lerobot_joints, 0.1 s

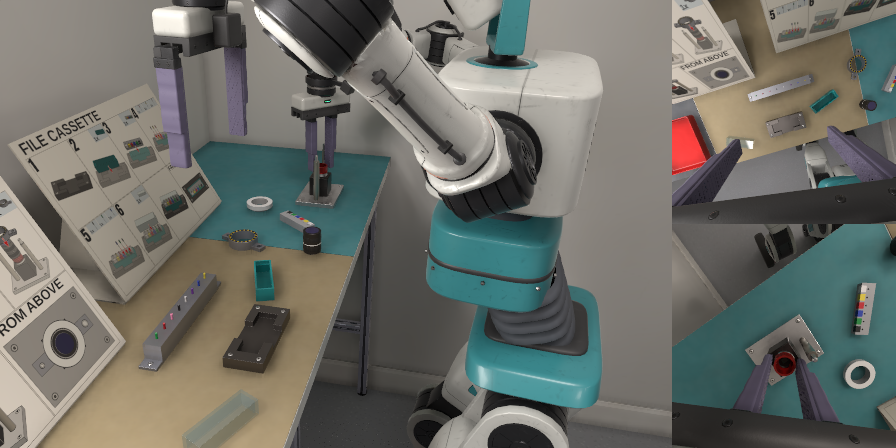R joints 100 54 -96 102 -84 91 80, 463 -276 943, 0 -1 -100, 55 84 0, 36. L joints -29 135 56 96 130 -100 42, 399 268 1169, 0 0 -100, 0 -100 0, 128. Torso joints 341. Base. Camera 0 879 1404, 31 -84 -44, -94 -35 2
{"right_j1.pos": 99.8, "right_j2.pos": 54.3, "right_j3.pos": -96.2, "right_j4.pos": 101.7, "right_j5.pos": -84.3, "right_j6.pos": 90.7, "right_j7.pos": 80.4, "right_grip.pos": 28, "left_j1.pos": -28.8, "left_j2.pos": 134.5, "left_j3.pos": 56.0, "left_j4.pos": 96.1, "left_j5.pos": 130.4, "left_j6.pos": -100.4, "left_j7.pos": 41.7, "left_grip.pos": 100, "t1.pos": 340.8, "forward.pos": 0.0, "left.pos": 0.0, "turn_left.pos": 0.0}

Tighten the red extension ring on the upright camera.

{"right_j1.pos": 98.6, "right_j2.pos": 54.3, "right_j3.pos": -94.7, "right_j4.pos": 101.4, "right_j5.pos": -84.7, "right_j6.pos": 91.3, "right_j7.pos": 54.2, "right_grip.pos": 28, "left_j1.pos": -28.9, "left_j2.pos": 134.6, "left_j3.pos": 56.0, "left_j4.pos": 96.0, "left_j5.pos": 130.4, "left_j6.pos": -100.4, "left_j7.pos": 41.7, "left_grip.pos": 100, "t1.pos": 340.8, "forward.pos": 0.0, "left.pos": 0.0, "turn_left.pos": 0.0}
